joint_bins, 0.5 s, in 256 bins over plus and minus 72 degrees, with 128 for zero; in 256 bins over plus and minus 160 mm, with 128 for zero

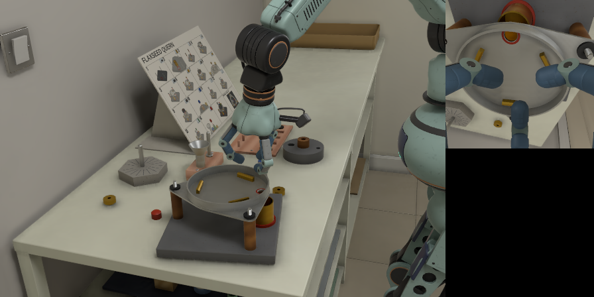R joints -54 43 81 -17 55 -7, 380 446 176, 14 -12 -98, 34 94 -7, 34, tips 0 -25 132, 22 12 133, -22 13 133. Torso joints 318. Base. Camera 88 1356 647, 33 -85 -41, -94 -34 -5

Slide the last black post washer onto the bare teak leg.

146 110 162 129 108 112 61 128 128 128 128 128 128 128 128 128 128 128 128 128
